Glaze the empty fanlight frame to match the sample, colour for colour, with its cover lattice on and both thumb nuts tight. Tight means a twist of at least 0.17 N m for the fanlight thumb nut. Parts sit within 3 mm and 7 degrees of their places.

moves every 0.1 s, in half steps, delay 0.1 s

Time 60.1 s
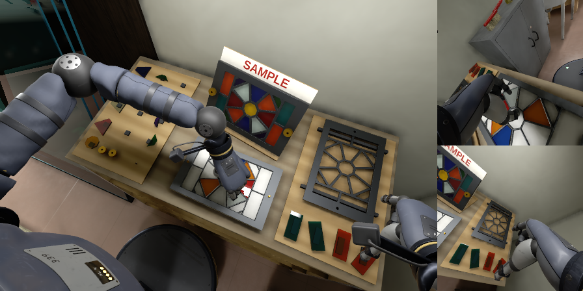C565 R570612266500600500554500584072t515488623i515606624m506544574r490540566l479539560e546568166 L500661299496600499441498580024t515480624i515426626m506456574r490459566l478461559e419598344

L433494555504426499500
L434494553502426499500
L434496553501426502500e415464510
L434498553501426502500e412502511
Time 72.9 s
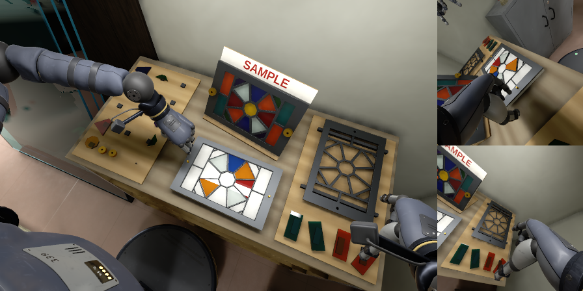C565 R569612266500600500554500584072t515488623i515606624m506544574r490540566l479539560e546568166 L464660330499600506417496556024t515480625i515426625m506457574r490460566l479461559e369592351

L379500542505436490500
L377500544505436490500
L377500544505436490500
L379500543505434488500
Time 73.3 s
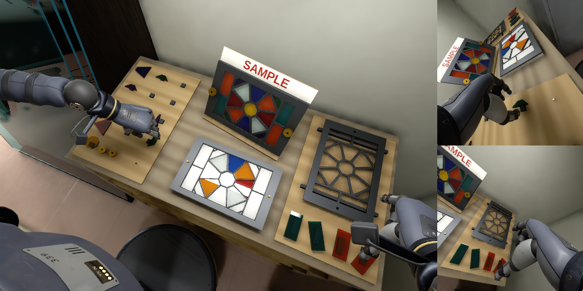C565 R569612266500600500554500584072t515488623i515606624m506544574r490540566l479539560e546568166 L438659340503599511401502511024t515480625i515426625m506457574r490460566l479461559e335592335

L383502542505436488500
L387504541503440489500e421512379
L398504536503448489500
L415506531501456489500
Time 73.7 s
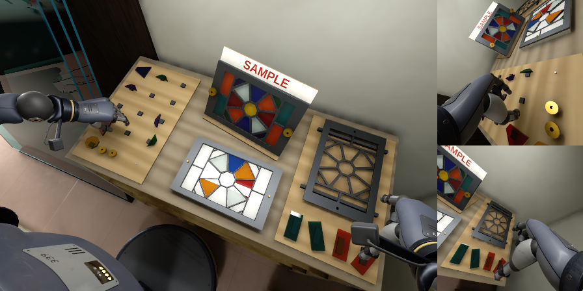C565 R569612266500600500554500584072t515488623i515606624m506544574r490540566l479539560e546568166 L412660349506598516407512464024t515480625i515426625m506457574r490460566l479461559e313595309

L438512522500468494500
L465520514501480498500
L485520506502490499500
hold
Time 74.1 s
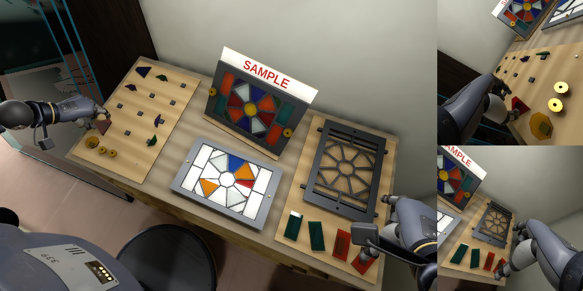C565 R569612266500600500554500584072t515488623i515606624m506544574r490540566l479539560e546568166 L398662353508598519420517443024t515480625i515426625m506457574r490460566l479461559e307597296

L498502501500500500500
L500498500
hold
hold
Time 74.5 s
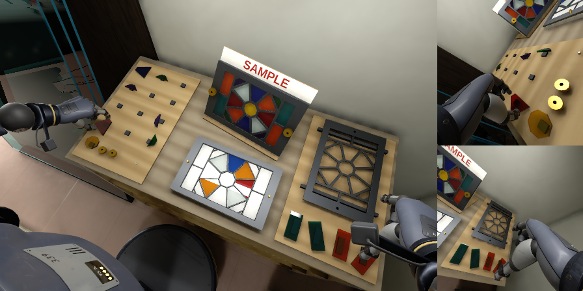C565 R570612266500600500554500584072t515488623i515606624m506544574r490540566l479539560e546568166 L398663354508598519421518441024t515480625i515426625m506457574r490460566l479461559e307597295

hold
L499508504498500499500t500504500i500496500
L500514506495500497500t500507500i500494500
L499516504495500497500t500506500
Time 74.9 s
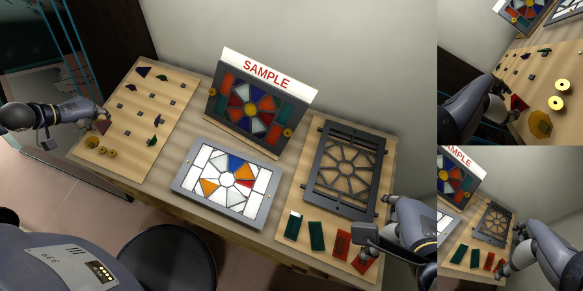C565 R570612266500600500554500584072t515488623i515606624m506544574r490540566l479539560e546568166 L398664354508598518421518441027t515482625i515424625m506457574r490460566l479461559e307597296

L501512502
hold
L500502500
hold
hold
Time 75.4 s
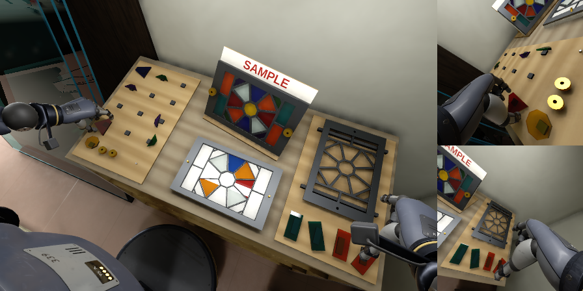C565 R570612266500600500554500584072t515488623i515606624m506544574r490540566l479539560e546568166 L398666355509598517421517441033t515487625i515420625m506457574r490460566l479461559e307597297

Lt500494500i500504500
Lt500493500i500505500
Li500505500
Lt500495500i500505500
Lt500499500i500502500
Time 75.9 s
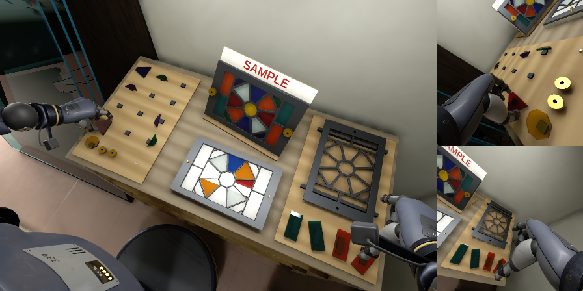C565 R570612266500600500554500584072t515488623i515606624m506544574r490540566l479539560e546568166 L398666355509598517421517441026t515481625i515424625m506457574r490460566l479461559e307597297

Lt500494499i500506499m500500499r500500498l500500499
Lt501491498i501509499m500500497r500500497l500500497
L500500500t501490498i501509499l501500497
L500500500t500491498i501508498m500500497r500500497
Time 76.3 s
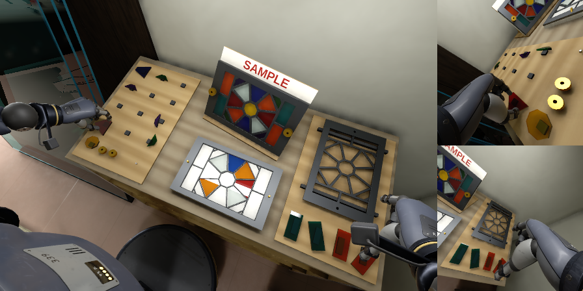C565 R570612266500600500554500584072t515488623i515606624m506544574r490540566l479539560e546568166 L398666355509598517421517441019t515477624i515429625m506457572r490460564l479461557e307597297

L500498500t501490498i501510498m500500497r500500497l501499498
L500496500t501489498i501511498m500500497l500500498
L499496498m500500497r500500497l500500498
L499494498m500500497l500500498
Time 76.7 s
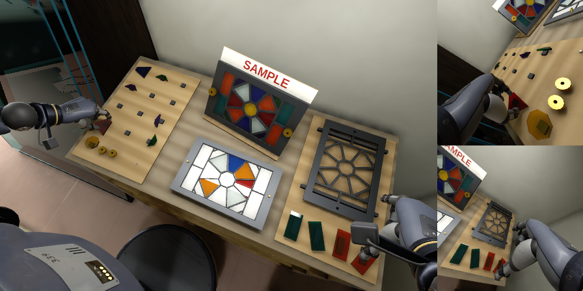C565 R570612266500600500554500584072t515488623i515606624m506544574r490540566l479539560e546568166 L398666355509598517421517441019t515477624i515429625m506457568r490460561l479461555e307596297

L499490498m500500497r500499497l500499498
L499484498
L499478498m500499498r500499498l500499498e497504488
L500474500
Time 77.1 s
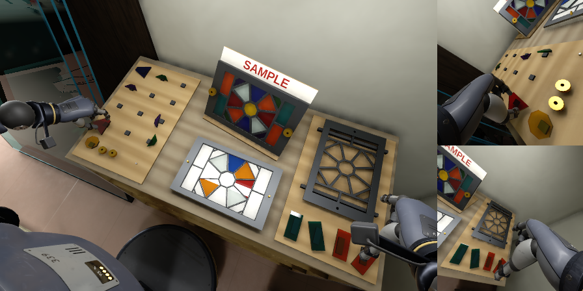C565 R570612266500600500554500584072t515488623i515606624m506544574r490540566l479539560e546568166 L398663354509598516421517441019t515477624i515429625m506457565r490459558l479460553e307596296

L500482500
Lm500499499r499499499l500499499
hold
hold
L515488494501504502500r500498499
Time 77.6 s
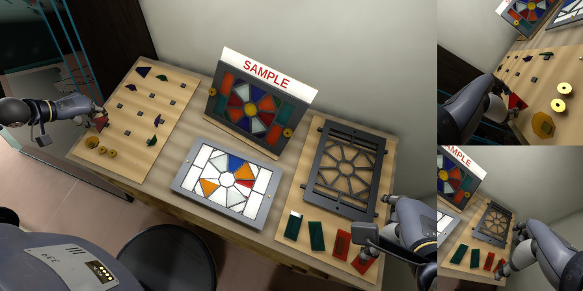C565 R570612266500600500554500584072t515488623i515606624m506544574r490540566l479539560e546568166 L398660354509598517421517441020t515477624i515429625m506455563r490458557l478458551e306596295

L533478484499510502500
L566480470495522506500
L596488457495532510500
L618494449493538510500
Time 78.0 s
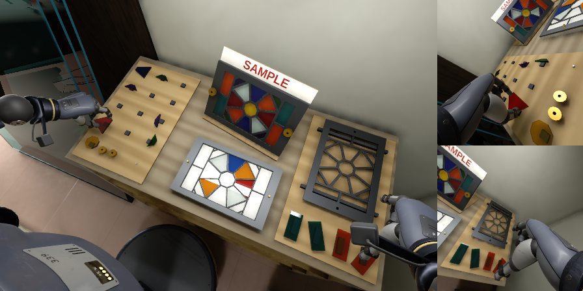C565 R569612266500600500554500584072t515488623i515606624m506544574r490540566l479539560e546568166 L405657351509599514416515448020t515477624i515429625m506455563r490457556l478458551e309596301

L626498445493540510500
L627498442492542509500e611486632
L626498440492542509500e628480617
L627498442492542507500e640478603
